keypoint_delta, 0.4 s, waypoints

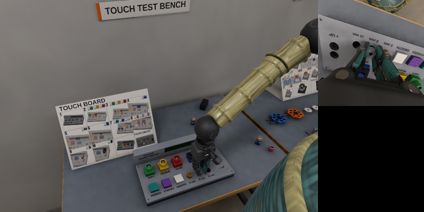R 162 727 518, 1 100 1, -95 1 -33, 18. Base. Camera 799, -1 61 79, 100 1 0

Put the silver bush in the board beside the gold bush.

R501504499483500495517499507 B500500500
